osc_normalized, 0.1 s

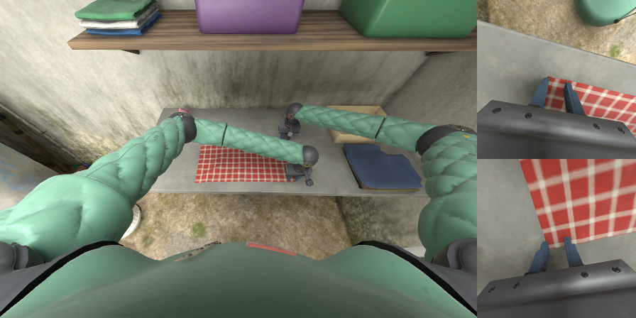R 788 -286 840, 4 0 -100, 0 100 1, 30. L 516 -281 839, 3 -1 -100, 0 100 -1, 30. Base. Head 0 55. Camera 138 -6 1570, 57 0 -82, 0 -100 0

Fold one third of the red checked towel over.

[0.002, 0.001, -0.007, 0.000, 0.000, 0.000, 0.54, 0.003, 0.001, -0.008, 0.000, 0.000, 0.000, 0.52, 0.000, 0.000, 0.000, 0.000, 0.000]
